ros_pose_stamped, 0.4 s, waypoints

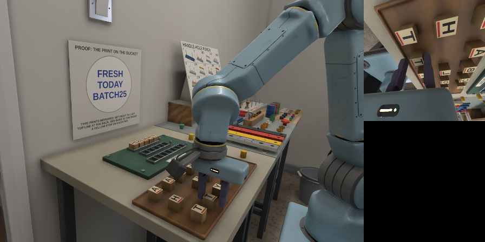R 332 279 32, 0 -1 -100, 100 1 0, 35. Camera 170 663 291, 50 -83 -25, -84 -53 8
pose: {position: {x: 0.3324, y: 0.2794, z: 0.0317}, orientation: {x: 0.705, y: 0.709, z: -0.002, w: 0.003}}
gripper: {position: 0.0353}

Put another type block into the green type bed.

pose: {position: {x: 0.3319, y: 0.2798, z: 0.0297}, orientation: {x: 0.708, y: 0.706, z: -0.001, w: 0.001}}
gripper: {position: 0.0213}
